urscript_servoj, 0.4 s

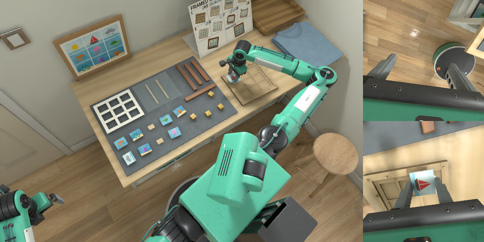R joints 86 88 -87 111 90 -89 -53, 451 -519 69, -1 0 -100, 97 -23 -1, 46. L joints 6 104 13 109 109 -103 22, 423 522 267, 0 0 -100, 0 -100 0, 110. Torso joints 549. Base. Camera 75 247 1188, 29 -30 -91, -67 -74 3
servoj([1.4984, 1.5335, -1.5260, 1.9431, 1.5668, -1.5555, -0.9333]) # right
rq_move(149) # right
servoj([0.1017, 1.8092, 0.2196, 1.8990, 1.9085, -1.7891, 0.3802]) # left
rq_move(0) # left
set_torso([0.549])
set_base([0.000, 0.000, 0.0000])

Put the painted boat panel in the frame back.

servoj([1.4455, 1.6135, -1.5203, 1.7925, 1.5615, -1.5080, -1.1624]) # right
rq_move(154) # right
servoj([0.0993, 1.8108, 0.2203, 1.8984, 1.9088, -1.7876, 0.3798]) # left
set_base([0.000, 0.000, 0.0003])
